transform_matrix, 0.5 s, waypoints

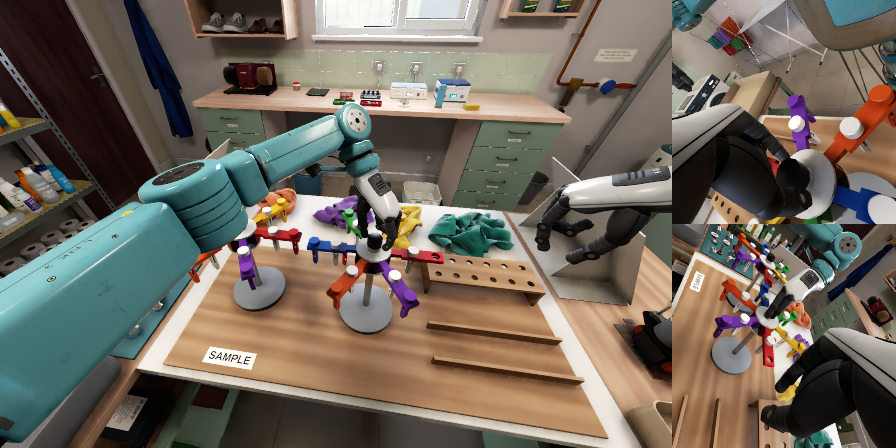R 420 -274 371, 0 0 -100, 54 84 0, 9, tips 15 29 124, 15 64 125, 6 43 74. L 506 -18 275, 0 0 -100, 61 79 0, 23, tips 16 -21 125, 15 -74 126, 6 -43 72. Base. Head 8 41. Camera 133 12 631, 75 10 -65, 14 -99 0
right matrix: -0.840 0.543 0.004 0.420 0.543 0.840 0.000 -0.274 -0.003 0.002 -1.000 0.371; gripper: 0.009; thumb: 0.015 0.029 0.124; index: 0.015 0.064 0.125; middle: 0.006 0.043 0.074
left matrix: -0.791 0.612 -0.002 0.506 0.612 0.791 0.002 -0.018 0.003 0.001 -1.000 0.275; gripper: 0.023; thumb: 0.016 -0.021 0.125; index: 0.015 -0.074 0.126; middle: 0.006 -0.043 0.072
base: 0.000 0.000 0.000
head: 0.139 0.712

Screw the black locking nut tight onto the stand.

right gripper: 0.010
left matrix: -0.914 0.407 0.001 0.507 0.407 0.914 -0.004 -0.018 -0.002 -0.003 -1.000 0.308; gripper: 0.040; thumb: 0.015 -0.009 0.125; index: 0.015 -0.085 0.126; middle: 0.006 -0.043 0.074
